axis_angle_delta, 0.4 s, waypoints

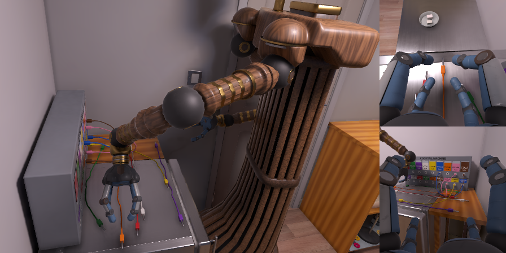R 318 -180 155, 88 45 17, 44 -59 -68, 195, tips 0 -110 179, 109 0 179, 0 109 179, -109 0 179. L 597 466 87, -11 71 -70, 63 59 51, 62, tips 0 41 179, 40 0 179, 0 -41 179, -40 0 179. Base. Camera 486 1170 810, -11 -88 -45, -99 7 10

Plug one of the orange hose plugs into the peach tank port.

right position: 0.0 0.0 0.0; rotation: 0.40 -0.91 -0.10 0.5; thumb: 0.0 0.0 0.0; index: 0.0 0.0 0.0; middle: 0.0 0.0 0.0; ring: 0.0 0.0 0.0
left position: -0.1 0.9 -0.6; gripper: 5.2; thumb: 0.0 -0.7 0.0; index: -0.7 0.0 0.0; middle: 0.0 0.7 0.0; ring: 0.7 0.0 0.0
base: 0.0 0.0 0.0
